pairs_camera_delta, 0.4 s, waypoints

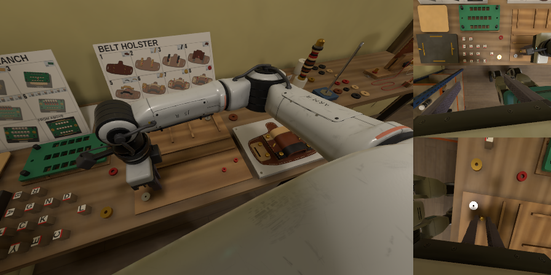R -152 134 465, 0 62 79, -31 -75 59, 23. L -378 98 125, 0 62 79, 90 -34 27, 128. Base. Head -25 52. Camera 473, 0 -62 -79

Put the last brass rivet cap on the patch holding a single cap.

R: position x=+0 y=+6 z=+8 rotation rx=+0.0 ry=-0.1 rz=+0.1 grip=-23 | base forward=+0 left=+0 turn_left=+0.0 | head pan=+0.1 tilt=-0.1
